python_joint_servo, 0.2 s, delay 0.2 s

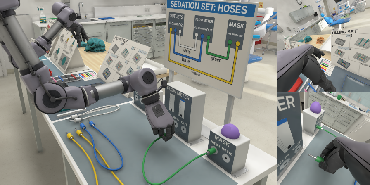R joints 10 13 83 -14 -84 99, 482 -443 932, 22 17 -96, -9 -98 -19, 11, tips 14 33 124, 22 60 125, 5 58 125, -12 43 56, -28 40 50. L joints 15 -2 116 -23 -93 43, 516 320 1141, 20 -10 -97, -66 -75 -6, 96, tips 15 12 123, 26 -105 124, 5 -106 125, -16 -106 122, -40 -102 103. Torso joints 627. Base. Camera -50 -1010 1430, 54 74 -39, 81 -59 0
right.servo_j([0.171, 0.225, 1.441, -0.248, -1.472, 1.730])
right.gripper.move(0.011)
right.move_thumb(0.014, 0.033, 0.124)
right.move_index(0.022, 0.060, 0.125)
right.move_middle(0.005, 0.058, 0.125)
right.move_ring(-0.012, 0.043, 0.056)
right.move_little(-0.028, 0.040, 0.050)
left.servo_j([0.262, -0.036, 2.023, -0.408, -1.625, 0.747])
left.gripper.move(0.096)
left.move_thumb(0.015, 0.012, 0.123)
left.move_index(0.026, -0.105, 0.124)
left.move_middle(0.005, -0.106, 0.125)
left.move_ring(-0.016, -0.106, 0.122)
left.move_little(-0.040, -0.102, 0.103)
torso.move(0.627)
base.move(0.000, 0.000, 0.000)

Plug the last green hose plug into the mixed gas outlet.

right.servo_j([0.213, 0.217, 1.384, -0.258, -1.458, 1.733])
right.gripper.move(0.000)
right.move_thumb(0.016, 0.047, 0.120)
right.move_index(0.021, 0.052, 0.123)
right.move_middle(0.005, 0.051, 0.122)
